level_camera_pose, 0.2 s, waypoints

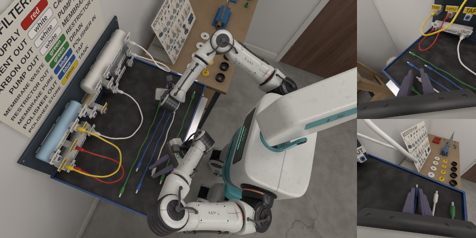R 60 1013 582, 4 71 71, 100 0 -6, 12. L -4 955 156, -65 71 -29, -41 0 91, 24. Base. Camera 1030, 9 92 37, 100 -10 0
R515753396504571571600500494012 L499739289435571471459500591024 B500500500

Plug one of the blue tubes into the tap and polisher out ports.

R515754396504571570600500494000 L499739289436571471459500591024
